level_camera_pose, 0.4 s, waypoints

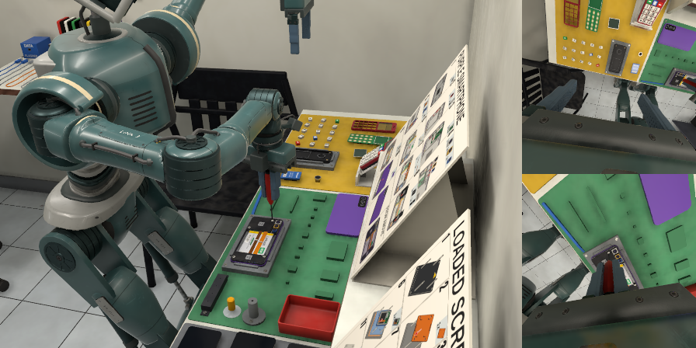R -23 663 1031, 0 100 0, 84 0 -54, 14. L 70 439 1368, 0 100 0, -29 0 -96, 110. Base. Camera 759, -3 51 86, 100 7 0
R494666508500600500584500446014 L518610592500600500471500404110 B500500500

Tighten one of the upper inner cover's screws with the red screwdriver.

R494666508500600500538500408000 B499500500
